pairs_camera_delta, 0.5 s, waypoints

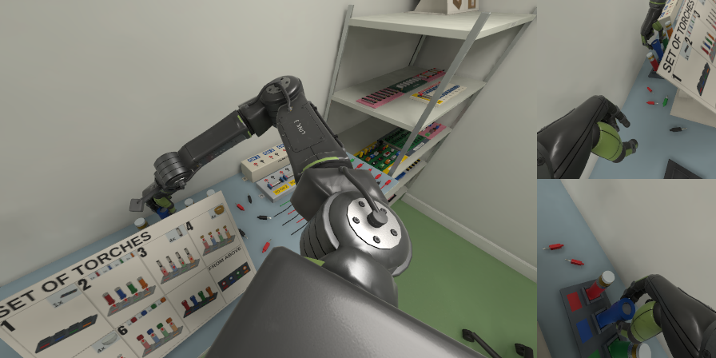R -318 100 606, 1 72 69, -92 -26 29, 28, tips 14 25 124, 24 70 125, 6 67 124, -10 40 63, -21 39 57. L -558 262 288, 0 72 70, -2 70 -72, 13, tips 15 -27 124, 15 -66 125, 7 -44 74, -10 -40 66, -21 -39 60. Base. Head -59 44. Camera 622, 0 -72 -70

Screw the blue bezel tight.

R: position x=+3 y=+1 z=+1 rotation rx=+0.9 ry=+38.1 rz=+37.6 grip=-15 thumb thumb_x=+3 thumb_y=+9 thumb_z=-2 index index_x=-1 index_y=-8 index_z=-2 middle middle_x=+0 middle_y=-2 middle_z=+0 ring ring_x=+0 ring_y=+1 ring_z=-6 little little_x=+0 little_y=+1 little_z=-4 | L: position x=-1 y=+0 z=+0 grip=-1 thumb thumb_x=+0 thumb_y=+0 thumb_z=+0 index index_x=-1 index_y=+0 index_z=+0 middle middle_x=-1 middle_y=+1 middle_z=-1 ring ring_x=+0 ring_y=+0 ring_z=+0 little little_x=+0 little_y=+0 little_z=+0 | base forward=+0 left=+0 turn_left=+0.0 | head pan=+0.1 tilt=+0.0
